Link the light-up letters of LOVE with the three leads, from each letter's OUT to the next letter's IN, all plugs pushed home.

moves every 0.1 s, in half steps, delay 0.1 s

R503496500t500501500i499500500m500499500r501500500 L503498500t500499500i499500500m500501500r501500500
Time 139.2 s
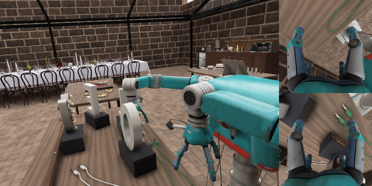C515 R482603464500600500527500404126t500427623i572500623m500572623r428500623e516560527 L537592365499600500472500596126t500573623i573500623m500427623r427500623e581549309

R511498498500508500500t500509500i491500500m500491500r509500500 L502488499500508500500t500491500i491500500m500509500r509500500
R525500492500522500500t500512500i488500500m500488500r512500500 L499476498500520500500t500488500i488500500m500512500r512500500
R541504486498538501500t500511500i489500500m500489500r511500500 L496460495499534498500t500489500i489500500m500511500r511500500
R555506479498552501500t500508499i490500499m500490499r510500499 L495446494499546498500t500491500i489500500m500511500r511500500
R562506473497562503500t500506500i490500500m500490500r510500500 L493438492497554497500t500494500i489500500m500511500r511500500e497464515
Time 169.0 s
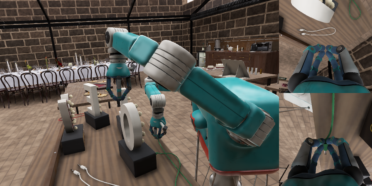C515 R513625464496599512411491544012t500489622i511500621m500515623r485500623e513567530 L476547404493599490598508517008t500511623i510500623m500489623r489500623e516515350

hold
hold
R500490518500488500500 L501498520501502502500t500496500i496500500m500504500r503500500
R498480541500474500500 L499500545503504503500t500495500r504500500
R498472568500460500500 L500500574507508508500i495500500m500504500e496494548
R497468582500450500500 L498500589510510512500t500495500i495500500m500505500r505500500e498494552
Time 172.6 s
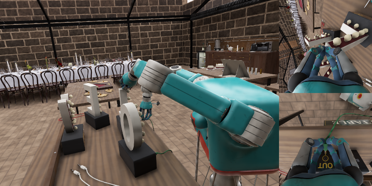C515 R497626530485599496453489412012t500489622i511500622m500515623r486500623e560558576 L469558497450556566580560511000t500505623i506500624m500494624r495500623e510528391

hold
R498498501
hold
hold
hold
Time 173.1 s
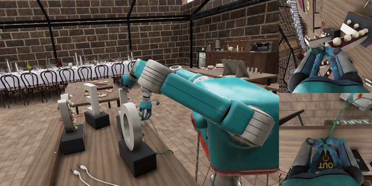C515 R496626531485599496453489412012t500489622i511500622m500515623r486500623e560558576 L469558497450555566580560511000t500505624i506500624m500494624r495500623e510528391

hold
hold
hold
L503528503
L503524503
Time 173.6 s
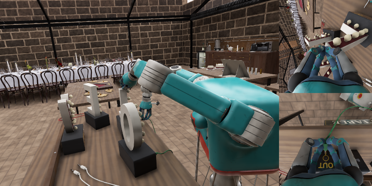C515 R496626531485599496453489412012t500489622i511500622m500515623r486500623e560558576 L469558497450555566580560511000t500505624i506500624m500494624r495500623e510528391

hold
hold
hold
hold
hold
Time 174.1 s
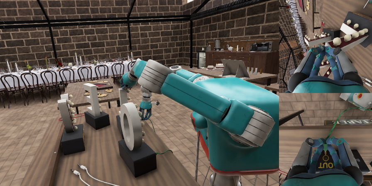C515 R496626531485599496453489412012t500489622i511500622m500515623r486500623e560558576 L469558497450556566580559511000t500505624i506500624m500494624r495500623e510528391

hold
hold
hold
hold
hold
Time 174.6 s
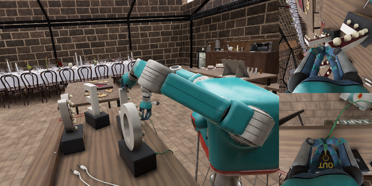C515 R496626531485599496453489412012t500489622i511500622m500515623r486500623e560558576 L469558497450556566580559511000t500505624i506500624m500494624r495500623e510528391

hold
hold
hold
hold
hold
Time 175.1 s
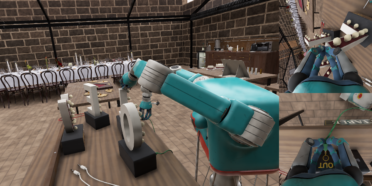C515 R496626531485599496453489412012t500489622i511500622m500515623r486500623e560558576 L469558497450556566580559511000t500505624i506500624m500494624r495500623e510528391

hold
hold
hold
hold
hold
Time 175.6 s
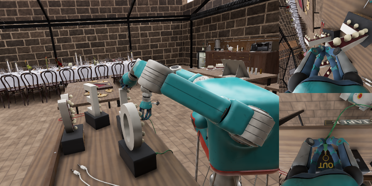C515 R496626531485599496453489412012t500489622i511500622m500515623r486500623e560558576 L469558497450556566580559511000t500505624i506500624m500494624r495500623e510528391

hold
R487498498499498498500
R476498494500496497500
R476496494
R482496497
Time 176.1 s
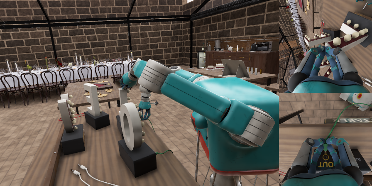C515 R494626530486599496454490412012t500489622i511500622m500515623r486500623e557559575 L469558497450556566580559511000t500505624i506500624m500494624r495500623e510528391

R486498496499500498500
R487500498
R487500498
R489498496
R493498498
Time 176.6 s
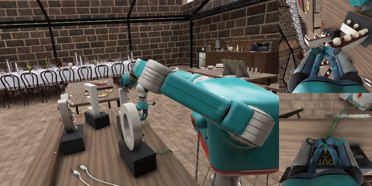C515 R490626529487599495455490411012t500489622i511500622m500515623r486500623e554561574 L469558497450556566580559511000t500505624i506500624m500494624r495500623e510528391

hold
hold
hold
hold
hold
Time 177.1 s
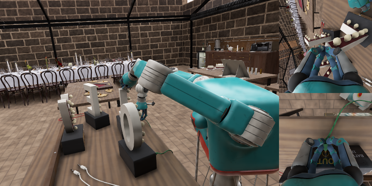C515 R489626528487599495455490411012t500489622i511500621m500515623r486500623e553561573 L469558497450556566580559511000t500505624i506500624m500494624r495500623e510528391

hold
hold
hold
hold
hold
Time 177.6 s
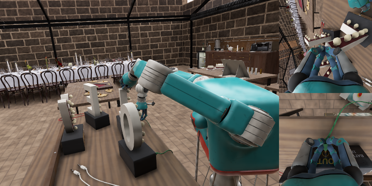C515 R489626528487599495455490411012t500489622i511500621m500515623r486500623e553561573 L469558497450556566580559511000t500505624i506500624m500494624r495500623e510528391

hold
hold
hold
hold
hold
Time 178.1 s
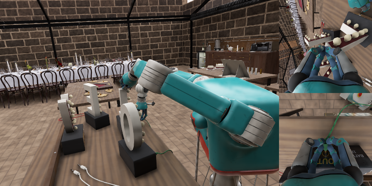C515 R489626528487599495455490411012t500489622i511500621m500515623r486500623e553561573 L469558497450556566580559511000t500505624i506500624m500494624r495500623e510528391

hold
hold
hold
R497498500
R493498498
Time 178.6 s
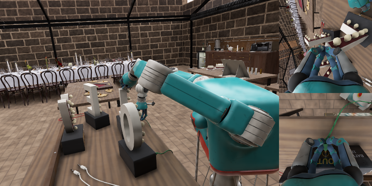C515 R489626528487599495455490411012t500489622i511500621m500515623r486500623e553561573 L469558497450556566580559511000t500505624i506500624m500494624r495500623e510528391

R492496497
R493496498
R493498498
R492500497
R490500498t500512493i484500490m500481489r519500489
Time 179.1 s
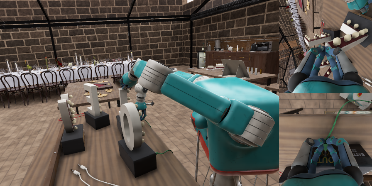C515 R487625528487599495455490411012t500489622i511500622m500515623r486500623e551561573 L469558497450556566580559511000t500505624i506500624m500494624r495500623e510528391

R489502499t500514492i482500489m500479488r521500488
R489500499t500515491i479500487m500477486r523500486
R492496499
Ri480500487
R497496500
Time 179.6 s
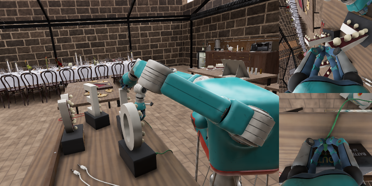C515 R486626528487599495455490411012t500489622i511500621m500515623r486500622e550562572 L469558497450556566580559511000t500505624i506500624m500494624r495500623e510528391

hold
hold
hold
Rt500512492i483500489m500479487r520500487
Rt500503497i494500496m500490494r509500494
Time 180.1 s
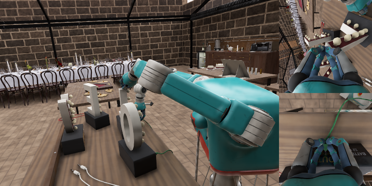C515 R486626528488599495455490411012t500490622i511500621m500515623r486500622e550562572 L469558497450556566580559511000t500505624i506500624m500494624r495500623e510528391

Rt500491500i507500500m500504499r496500499
Rt500488502i512500502m500509501r491500501
Rt500487502i513500502m500510501r490500501
R500500500t500492501m500508501
Rt500498500i504500501m500503501r497500501
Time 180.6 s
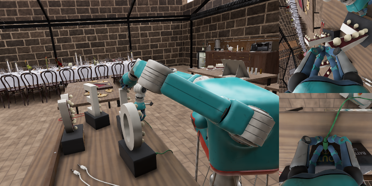C515 R486625527487599495455490411028t500479623i519500623m500521623r480500623e550562572 L469558497450556566580559511000t500505624i506500624m500494624r495500623e510528391

hold
Rm500499500
hold
R501498502
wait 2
R500496500
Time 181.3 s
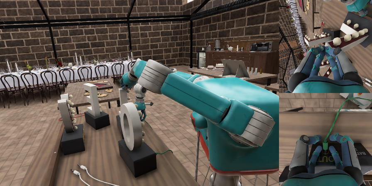C515 R486625527487599495455490411033t500477623i524500623m500523623r477500624e550562572 L469558497450556566580559511000t500505624i506500624m500494624r495500623e510528391

R503490503
R508486503
R514490504
R519496507
R518504508502500499500
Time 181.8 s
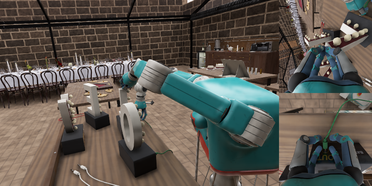C515 R488623528487599495455490411033t500477623i524500623m500523623r477500624e552561573 L469558497450556566580559511000t500505624i506500624m500494624r495500623e510528391

R512512505
R505514503500500497500
R503512503
R501508502
hold
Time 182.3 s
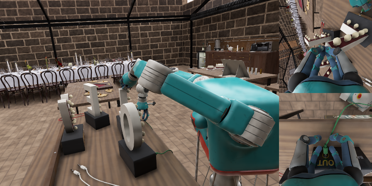C515 R490626529488599496454491411033t500477623i523500623m500523623r477500624e554561574 L469558497450556566580559511000t500505624i506500624m500494624r495500623e510528391

hold
hold
hold
R500500500
hold
R502500499
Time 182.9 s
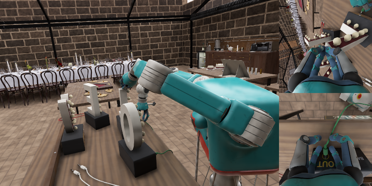C515 R491627529488599496454491411033t500477623i523500623m500523623r477500624e554561574 L469558497450556566580559511000t500505624i506500624m500494624r495500623e510528391

Ri500500499
hold
R498500501500502500500
hold
Ri500500501
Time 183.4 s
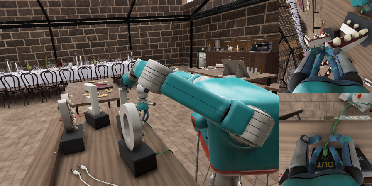C515 R491627529488599496454491412033t500477623i523500623m500523623r477500624e553561574 L469558497450556566580559511000t500505624i506500624m500494624r495500623e510528391

hold
Rm500492500r508500500
Rm500488500r513500500
Rm500488500
hold
Rr506500499
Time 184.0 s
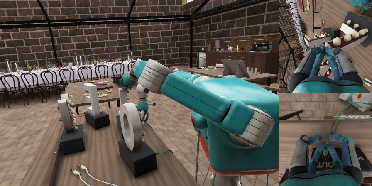C515 R491627529488599496454491412023t500477623i523500623m500513624r486500624e553561574 L469558497450556566580559511000t500505624i506500624m500494624r495500623e510528391

Rm500496499r507500498
Rm500494498r510500496
Rm500492497r511500494
Rm500490496r512500493
Rm500489496r513500492
Rm500488495r514500491
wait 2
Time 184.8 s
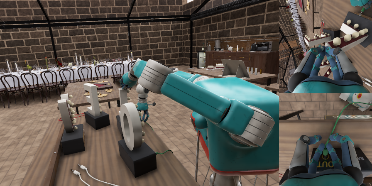C515 R490627529488599496454491412020t500477623i524500624m500511624r489500624e553561574 L469558497450556566580559511000t500505624i506500624m500494624r495500623e510528391

R497498500
R493496498
R490496498
R489496496m500499498r501500500
R488496495m500499497r501500501
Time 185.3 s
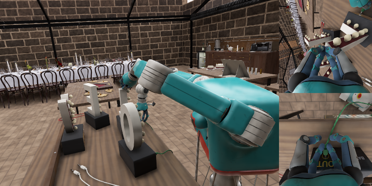C515 R490627528489599496454491412020t500477623i524500624m500511624r490500623e552562573 L469558497450556566580559511000t500505624i506500624m500494624r495500623e510528391

R485496495m500498496
R480496496m500497496r502500501
R479494497m500495497
R478496496m500494498r502500500
R474496494
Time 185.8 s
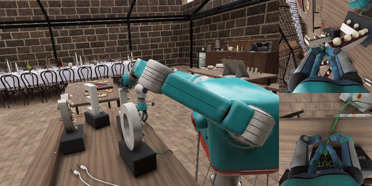C515 R489627528490599496453492412020t500477623i524500624m500510622r490500624e551562573 L469558497449556566580560511000t500505624i506500624m500494624r495500623e510528391

R472496492
R475498490m500500502r501500497
R483496493m500500503
R486494493m500499503r500500497
Rr501500496
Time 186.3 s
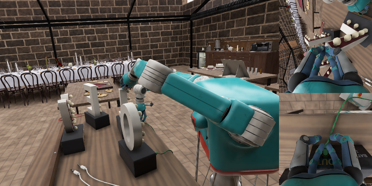C515 R486627527490599496453492412019t500477623i524500624m500510624r489500623e549563572 L469558497449556566580559511000t500505624i506500624m500494624r495500623e510528391

R486496496m500501501r502500497
Rm500501499r503500499
hold
Rm500502498r503500503
Rm500503498r505500502
Rm500504498r506500501
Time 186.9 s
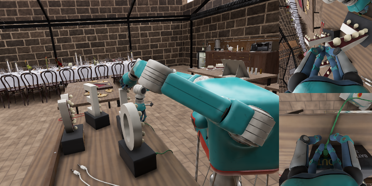C515 R486627527490599496453492412020t500477623i524500624m500510624r490500622e549563572 L469558497449556566580559511000t500505624i506500624m500494624r495500623e510528391

Rm500503497r505500500
R489492496t500501500i498500499m500513500r493500499 L501520502i473500481
R496494498498500501500t500498500i501500499m500518501r480500497 L501504502t500487491i480500486m500519486r518500487
R503494503m500520502r477500495 L501484502t500497497i493500495m500506495r505500496
R505482503500500500500i502500500m500519503r478500496 L502464499t500504499i503500498m500497499r496500499
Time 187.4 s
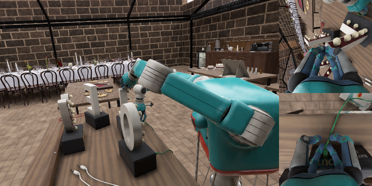C515 R486627527490599496454492412025t500477623i524500623m500515621r487500624e549563572 L469558497450557565580559510000t500505624i506500624m500494624r495500623e510528391

R511466504m500505501r490500499 L502450490t500505500i505500500m500496500r495500500
R514452504500506500500m500498501r501500502e514472504 L502460472t500503500i504500500
R512452505500516500500m500494500r505500503 L502474451496500498500i502500500
R511466509500534500500r506500502 L500486423490498495500r499500500e495476436
R510482515500552500500 L501492404488498492500e496476422
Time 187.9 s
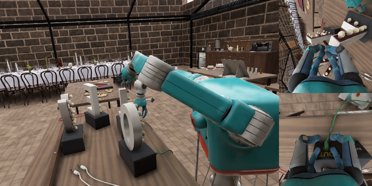C515 R489618529490599497449492415040t500475623i525500623m500528623r471500622e552558573 L469549491451558565581558510007t500510623i510500624m500490623r490500623e510524386

R510490518502564499500 L502492395482500489500
R507494515502566499500 L502492392474500485500
R503494516500566500500 L501494394469498482500
R502494517500566500500 L501494397466498482500
R500496516500566500500 L501492397465498480500
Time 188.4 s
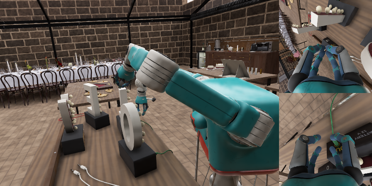C515 R490616533490599503411492456037t500475623i525500623m500526623r475500623e554556574 L470549462458575551587549500007t500510623i511500623m500490623r489500623e510520367

R499498514500566500500 L501492397463496479500
R497498515502566499500e495492497 L501494397463496479500
R496498514503566500500e490494495 L501494397463498479500
R495496512501564502500 L499494395465498480500
R497498515500564500500 L499494395467498483500
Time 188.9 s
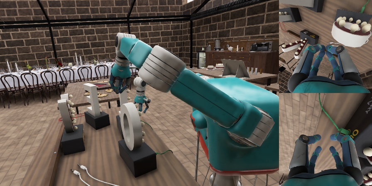C515 R489615538494599509403492523037t500475623i525500623m500526623r475500623e552556573 L470548430476595518596526489007t500510623i511500623m500490623r489500623e513517357

R497498515500566500500 L501494397471498485500e511494470
R498496513502566499500 L501494394474498485500e513494463
R496496514502566499500 L502494398481498490500
R497498515503566500500 L502494411486498493500
R497498515501566502500 L501496431
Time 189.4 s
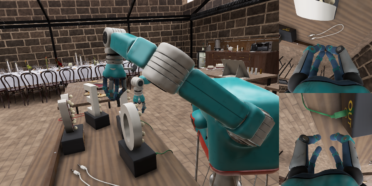C515 R488615542501599511430493571037t500475623i525500623m500526623r475500623e550556572 L471547404488599497598512486007t500510623i511500623m500490623r489500623e515516348

R497498515500566500500 L501496452496500498500
R497498515500566500500 L502498475
R496498514502564499500e493494495 L502498493
R496498514502566499500
R495498515501566502500
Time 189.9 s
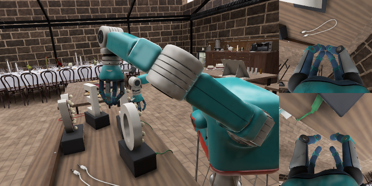C515 R487615546508599509492492599037t500475623i525500623m500526623r475500623e548556571 L471547392490599493599509486007t500510623i511500623m500490623r489500623e517517341

R497500515500564500500
R497500515500564500500
R497498515502562499500
R498498513502556499500
R498498510501544502500
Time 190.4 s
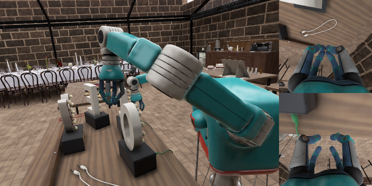C515 R486616550512599503545492589037t500475623i525500623m500526623r475500623e548557571 L471547392490599493599509486007t500510623i511500623m500490623r489500623e517517341

R499498508501530502500
R501496504500516500500
hold
R502498499
hold
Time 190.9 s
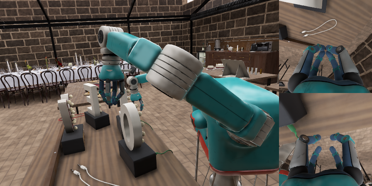C515 R485616551513599500565492575037t500475623i525500623m500526623r475500623e548557571 L471547392490599493599509486007t500510623i511500623m500490623r489500623e517517341

hold
hold
hold
R504496499
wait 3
B498500497
B491500488
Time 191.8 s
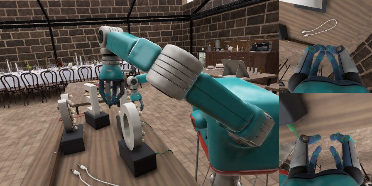C515 R486616551513599500565492575037t500475623i525500623m500526623r475500623e548557571 L471547392490599493599509486007t500510623i511500623m500490623r489500623e517517341

B481500473
R508494501 L510494502 B471500459
R508496501 B463500446
R504498502500502500500 B457499433
L501498502 B452499423
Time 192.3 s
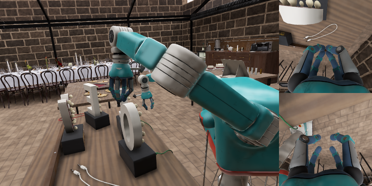C515 R510616558513599499572491569037t500475623i525500623m500526623r475500623e574557572 L479547401489599494597509477007t500510623i511500623m500490623r489500623e520517346

B449498413
R503496500 L501496502 B448497407
B449497404
R501498502 B453495406
R500498500 B459493413
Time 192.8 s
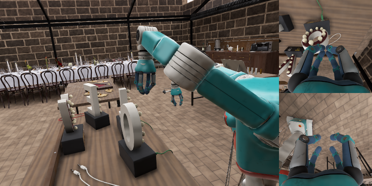C515 R567616566512599496586491550037t500475623i525500623m500526623r475500623e633557565 L502547421488599496589509455007t500510623i511500623m500490623r489500623e529517358

B465492420
B473491432
R497500500 L497500500 B482489446
R494500500 L496500498 B492488459
B502487471
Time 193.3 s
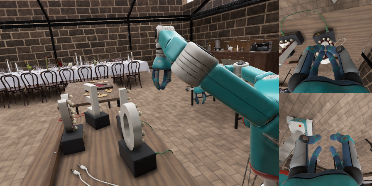C515 R607616566511599494593492534037t500475623i525500623m500526623r475500623e671557553 L518547434487599499580509441007t500510623i511500623m500490623r489500623e533517368

L498500501 B512487483
R494498500 L499500498 B521486495
R493498498500498500500 B530486501
B538486496
B545485490
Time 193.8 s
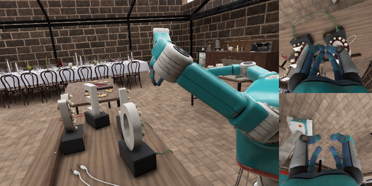C515 R618616574510599493597491523037t500475623i525500623m500526623r475500623e680557554 L513547454487599500572509431007t500510623i511500623m500490623r489500623e521517386

L500498503 B551485485
B557484481
B562484478
R501500502 L501498504 B565483476
B567483475
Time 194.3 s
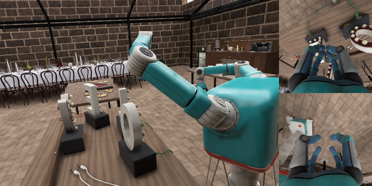C515 R618616596509599492599491510037t500475623i525500623m500526623r475500623e676557567 L497547491488599502562509422007t500510623i511500623m500490623r489500623e496517422

R501498502 B568482475
B567481475
B566481477
B563480479
B558479482
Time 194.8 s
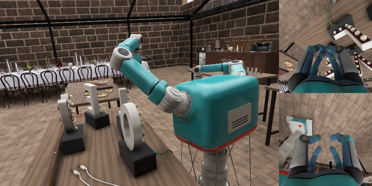C515 R622616622508599490599491492037t500475623i525500623m500526623r475500623e674557583 L485547540488599504547509412007t500510623i511500623m500490623r489500623e471517473

B553479486
B547478491
R500496497 B539478495
B531477500
B522476506
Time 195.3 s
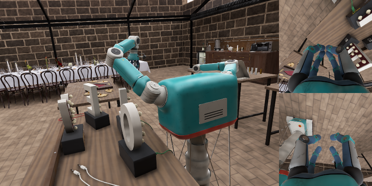C515 R627616644506599489597491478037t500475623i525500623m500526623r475500623e674557598 L480547582489599505534509406007t500510623i511500623m500490623r489500623e456517519

B513476512
L502496493 B504475518
R499496496
hold
hold
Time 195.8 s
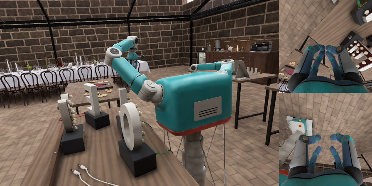C515 R622616650506599489598492480037t500475623i525500623m500525623r475500623e670557605 L476547585489599505536509407007t500510623i511500623m500490623r489500623e454517520

L504498502
R502496499
hold
hold
hold
